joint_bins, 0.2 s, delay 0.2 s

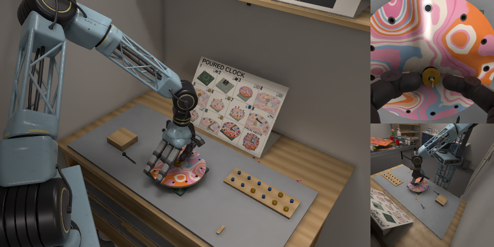R joints -78 54 -56 116 60 53 142, 510 329 925, -9 -3 -100, -91 -40 9, 27, tips 0 -26 158, 30 121 160, 0 24 160, -30 122 160. Torso joints 582. Camera 164 -516 1778, 32 74 -59, 92 -39 2

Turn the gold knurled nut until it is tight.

133 119 141 129 112 112 67 46 128 128 128 128 128 127 128 128 128 128 128 128 128
